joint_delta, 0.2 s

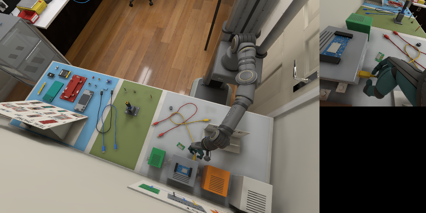R joints -14 80 -63 37 45 64 109, 697 -90 32, 51 20 -83, -31 -86 -40, 9, tips 15 23 91, 15 54 92, 5 37 62. Torso joints 501. Base. Camera 800 -199 900, -34 -18 -92, -31 95 -7

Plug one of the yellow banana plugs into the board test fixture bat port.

R500499500501500501499498t499502500i500499500m500500501 B500500500
